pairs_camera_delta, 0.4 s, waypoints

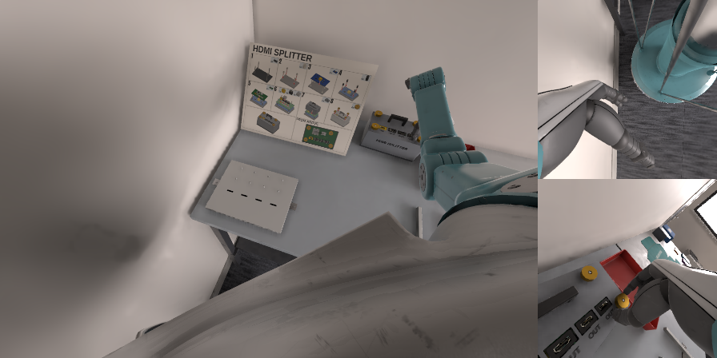R 508 -135 715, 0 54 84, 99 13 -8, 19, tips 15 23 124, 15 71 126, 6 43 73. L -208 644 581, 31 92 25, 28 16 -95, 96, tips 15 12 123, 21 -106 124, 4 -106 125. Base. Head -26 57. Camera 1480, 0 -54 -84

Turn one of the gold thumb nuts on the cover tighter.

R: position x=+0 y=-10 z=-15 rotation rx=+0.0 ry=-0.3 rz=-0.4 grip=-1 thumb thumb_x=+0 thumb_y=+0 thumb_z=+0 index index_x=+0 index_y=+0 index_z=+0 middle middle_x=+0 middle_y=+0 middle_z=+1 | base forward=+0 left=+0 turn_left=+0.0 | head pan=+0.1 tilt=+0.0
